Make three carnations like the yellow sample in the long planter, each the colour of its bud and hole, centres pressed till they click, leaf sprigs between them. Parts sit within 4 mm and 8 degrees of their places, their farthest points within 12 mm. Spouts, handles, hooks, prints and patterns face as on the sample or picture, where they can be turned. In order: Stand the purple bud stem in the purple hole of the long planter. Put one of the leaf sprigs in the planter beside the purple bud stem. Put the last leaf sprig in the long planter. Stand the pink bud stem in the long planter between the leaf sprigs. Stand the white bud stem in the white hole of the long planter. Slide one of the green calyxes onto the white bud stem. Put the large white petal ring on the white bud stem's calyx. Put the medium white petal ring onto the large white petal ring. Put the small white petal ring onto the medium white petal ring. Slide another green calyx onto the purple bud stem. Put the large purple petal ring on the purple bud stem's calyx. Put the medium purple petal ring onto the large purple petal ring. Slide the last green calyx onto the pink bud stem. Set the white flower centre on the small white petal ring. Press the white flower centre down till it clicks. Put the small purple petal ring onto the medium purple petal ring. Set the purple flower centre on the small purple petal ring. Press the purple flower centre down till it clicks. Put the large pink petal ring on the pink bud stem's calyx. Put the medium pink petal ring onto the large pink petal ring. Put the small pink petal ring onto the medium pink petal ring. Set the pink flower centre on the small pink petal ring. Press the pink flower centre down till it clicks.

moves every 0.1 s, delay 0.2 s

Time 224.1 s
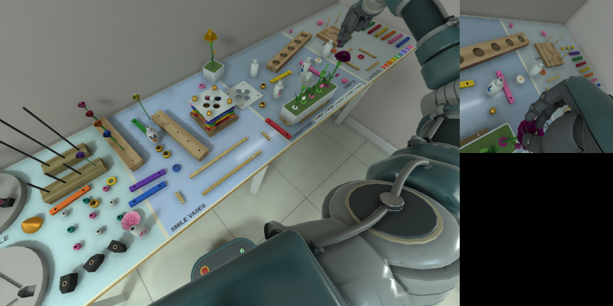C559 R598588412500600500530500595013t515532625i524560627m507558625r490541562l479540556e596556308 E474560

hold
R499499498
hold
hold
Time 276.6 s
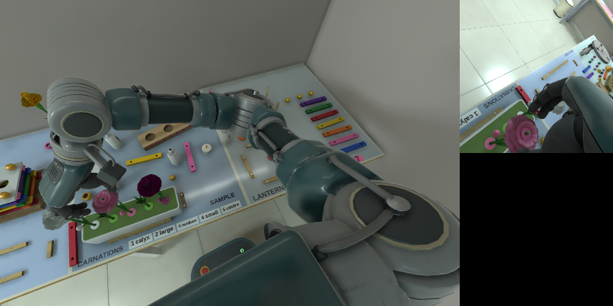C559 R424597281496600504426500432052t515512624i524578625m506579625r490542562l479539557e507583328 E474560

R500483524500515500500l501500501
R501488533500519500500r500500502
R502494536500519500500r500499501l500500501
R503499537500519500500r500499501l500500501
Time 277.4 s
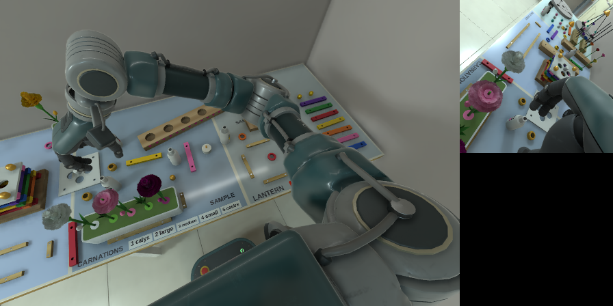C559 R426589306498600504404500471050t515514624i524579625m506579625r490541565l479539560e519579332 E474560

R506507536500519500500
R507508535500519500500
R508509535500519500500
R509510535500520500500
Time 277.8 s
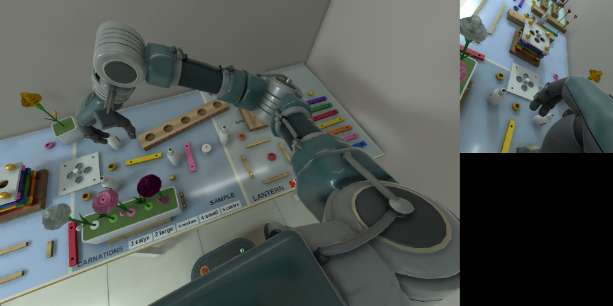C559 R429592322500600503400500500050t515514624i524579625m506579625r490540566l479539560e526579333 E474560

R509510534500519500500
R510511534500519500500
R510512534500519500500
R511512533500519500500
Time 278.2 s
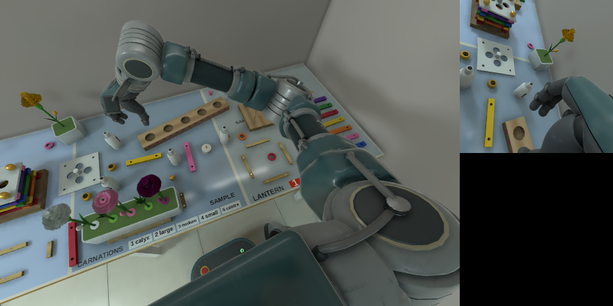C559 R433597338501600502404500528050t515514624i524579625m506579625r490540566l479539560e532581332 E474560

R511511533501519500500
R512511533501519500500
R513512533500519500500
R513512532500519500500
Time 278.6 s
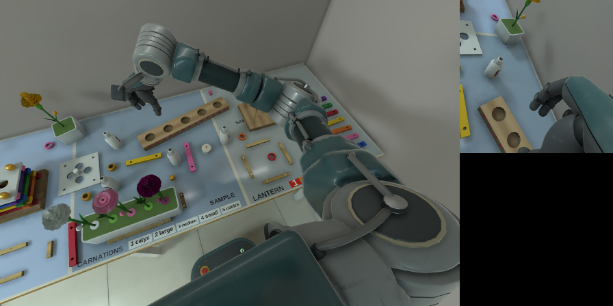C559 R440603355501600502418500558050t515514624i524579625m506579625r490540566l479539560e536583331 E474560

R513511532500519500500
R514511532500519500500
R515511532501519500500
R516511532501519500500
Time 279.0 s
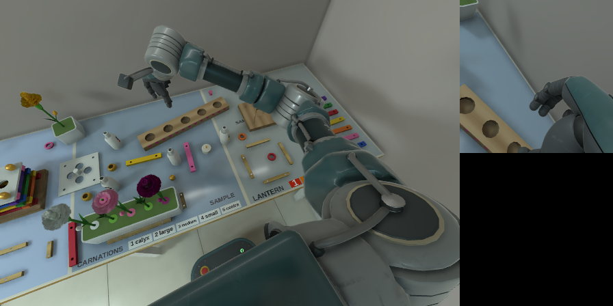C559 R445607368502600500436501577050t515514624i524579625m506579625r490540566l479539560e537584331 E474560

R516511532500519501500
R516510531500519501500
R517509531501519500500e497498501
R518509531501519500500e496496502
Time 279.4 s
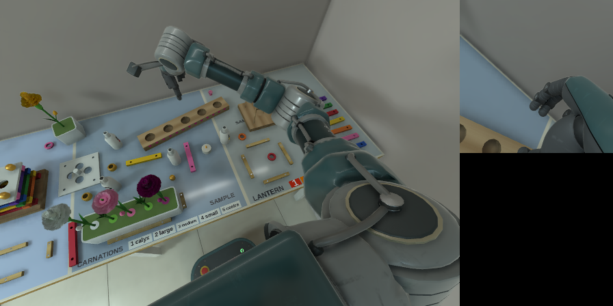C559 R453613384501600500464501593050t515514624i524579625m506579625r490540566l479539560e536585330 E474560

R519508530500519500500
R520508529500519500500
R521507530501519500500
R521507530501519500500
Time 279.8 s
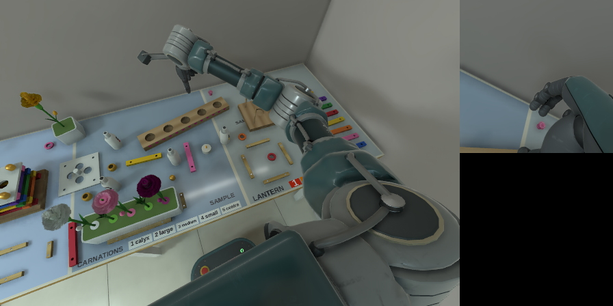C559 R461617396500600499488501599050t515514624i524579625m506579625r490540566l479539560e534584331 E474560

R521508529501519500500
R521512526501519500500
R519515522501518500500
R512510513501511500500
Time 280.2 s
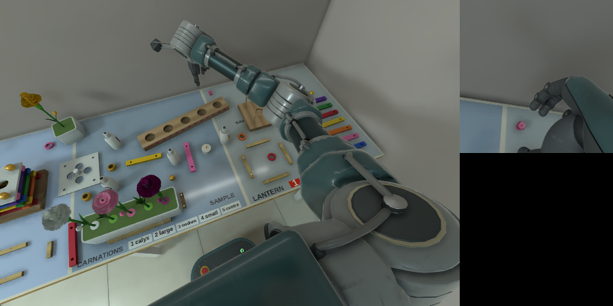C559 R471621409500600500517500599050t515514624i524579625m506579625r490540566l479539560e529582332 E474560

R504504503501504500500
hold
R499500498500500500500
hold
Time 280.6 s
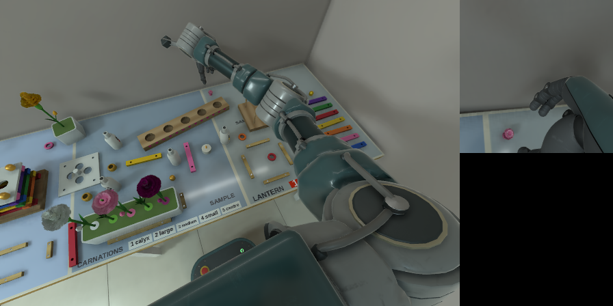C559 R475625414500600500531500595050t515514624i524579625m506579625r490540566l479539560e527582331 E474560

hold
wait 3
R500498498
hold
hold
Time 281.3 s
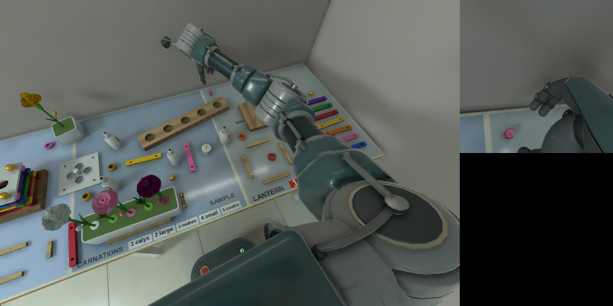C559 R475625414500600500531500595050t515514624i524579625m506579625r490540566l479539560e527582331 E474560

hold
R503513503t500505500i500495500m500495500
R505527507
R503535505t500505500i500495500
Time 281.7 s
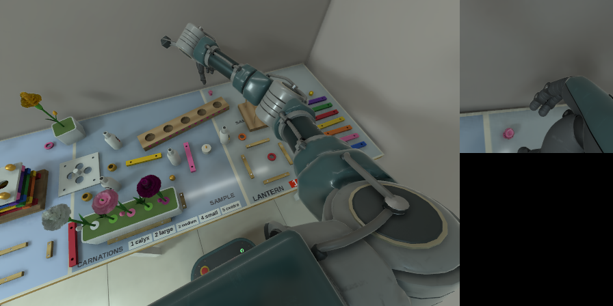C559 R476629416500600500531500595046t515516624i524577625m506577625r490540566l479539560e526582331 E474560

R500535500t500504500i500495500m500495500
R500530498t500504500i500495500
R500522498t500504500i500496500m500496500
R500514498t500504500i500496500m500496500
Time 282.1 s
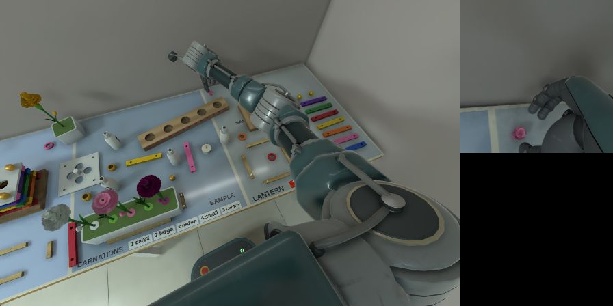C559 R476642416500600500531500595036t515520624i524571625m506572625r490540566l479539560e523586329 E474560

R500507499t500504500i500496500m500496500
R500501499t500504500i500496500m500496500
Rt500505500i500496500m500496500
Rt500505500i500496500m500496500
